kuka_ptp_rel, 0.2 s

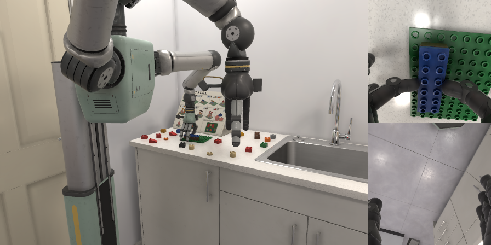R joints -33 145 40 120 -59 32 74, 463 -231 294, 0 0 -100, 0 100 0, 126, tips 0 -75 145, 23 74 147, 0 74 147, -23 74 147. L joints 95 40 115 97 62 1 23, 171 667 27, 1 -3 -100, 34 94 -2, 25, tips 0 24 129, 23 -77 145, 0 -19 130, -23 -78 145. Torso joints 860. Base. Camera 476 -904 468, -21 95 -22, 98 21 -3

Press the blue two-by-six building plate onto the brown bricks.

L: PTP_REL {A1 0.86, A2 -0.34, A3 -1.40, A4 0.63, A5 0.77, A6 0.47, A7 -0.29}
L: GRIP(26.1)
L: SET_middle({middle_x 0.0, middle_y -1.2, middle_z -0.8})
